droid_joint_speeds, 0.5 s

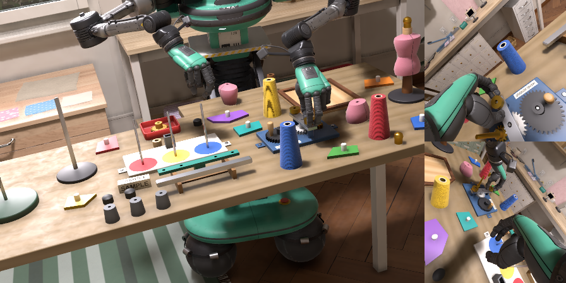R joints 75 58 -65 108 80 -62 2, 517 -134 140, 0 0 -100, 71 71 0, 30, tips 15 24 125, 24 69 125, 6 69 126, -10 40 66, -22 39 60. L joints 85 28 -84 73 48 -65 59, 663 130 66, 0 -2 -100, -99 -10 0, 32, tips 15 -23 124, 24 -70 125, 6 -71 126, -10 -40 64, -22 -39 56. Torso joints 225. Camera 2001 -187 671, -91 4 -42, 11 98 -14

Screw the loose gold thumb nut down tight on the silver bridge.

[0.00, 0.00, 0.00, 0.01, 0.00, -0.01, 0.01, 0.69, 0.000, 0.000, 0.000, 0.000, 0.000, 0.000, 0.000, 0.000, 0.000, 0.000, 0.000, 0.000, 0.000, 0.000, 0.000, 0.06, -0.81, 0.04, -1.07, -0.18, -0.89, 1.34, 0.66, 0.000, 0.000, 0.000, 0.000, 0.000, 0.000, 0.000, 0.000, 0.000, 0.000, 0.000, 0.000, -0.001, 0.000, 0.002, -0.001]
